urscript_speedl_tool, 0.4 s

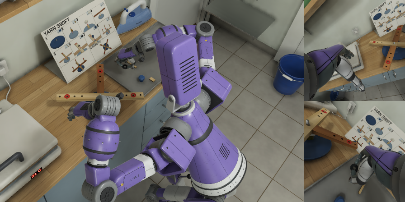R -34 1364 1241, 0 100 0, -96 0 27, 13, tips 18 27 107, 17 65 108, 6 45 64, -10 42 56. L -156 1129 741, 0 100 0, 87 0 -50, 96, tips 15 12 123, 21 -106 124, 4 -106 125, -13 -107 122. Base. Camera 1465, 6 80 60, 100 -8 0

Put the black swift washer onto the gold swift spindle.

speedl(in_tool([0.218, 0.054, -0.045, -0.02, 0.01, -0.02]), a=5) # right
rq_move(255) # right
set_thumb([0.000, 0.000, 0.000]) # right
set_index([0.000, 0.000, 0.000]) # right
set_middle([0.000, 0.000, 0.000]) # right
set_ring([0.000, 0.000, 0.000]) # right
speedl(in_tool([0.000, 0.000, 0.000, 0.00, 0.00, 0.00]), a=5) # left
rq_move(0) # left
set_thumb([0.000, 0.000, 0.000]) # left
set_index([0.000, 0.000, 0.000]) # left
set_middle([0.000, 0.000, 0.000]) # left
set_ring([0.000, 0.000, 0.000]) # left
set_base([0.000, 0.000, 0.000])
